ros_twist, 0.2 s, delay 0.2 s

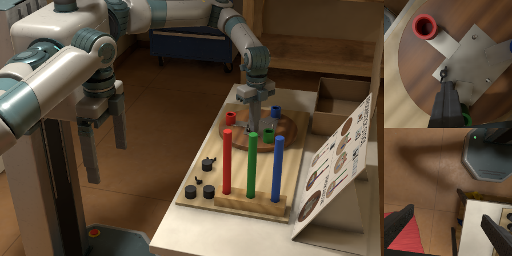R 331 -389 330, 0 0 -100, 2 100 0, 128. L 547 289 63, 0 0 -100, 67 74 0, 0. Base. Camera 776 -1236 944, -25 83 -50, 96 27 -2

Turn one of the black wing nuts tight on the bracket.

right_twist: {linear: {x: 0.001, y: -0.002, z: -0.001}, angular: {x: 0.00, y: 0.00, z: 0.00}}
right_gripper: {position: 0.128}
left_twist: {linear: {x: -0.099, y: 0.056, z: -0.004}, angular: {x: 0.00, y: 0.00, z: 0.00}}
left_gripper: {position: 0.000}
cmd_vel: {linear: {x: 0.000, y: 0.000}, angular: {z: 0.00}}
